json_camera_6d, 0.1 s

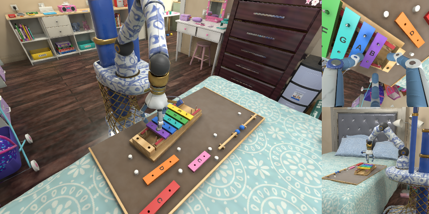R -24 65 667, -8 84 54, -66 37 -66, 62, tips 0 -39 146, 34 19 147, -34 19 146. Base. Camera 597, 1 -77 -64
{"arm": {"position": [-0.024, 0.065, 0.667], "rotation": [0.751, 0.407, -0.520, -0.656, 0.368, -0.659], "gripper": 0.062, "thumb": [0.000, -0.039, 0.146], "index": [0.034, 0.019, 0.147], "middle": [-0.034, 0.019, 0.146]}, "base": [0.000, 0.000, 0.000]}

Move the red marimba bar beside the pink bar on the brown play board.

{"arm": {"position": [-0.024, 0.061, 0.664], "rotation": [0.751, 0.407, -0.520, -0.656, 0.369, -0.659], "gripper": 0.063, "thumb": [0.000, -0.040, 0.146], "index": [0.035, 0.020, 0.147], "middle": [-0.035, 0.020, 0.146]}, "base": [0.000, 0.000, 0.000]}
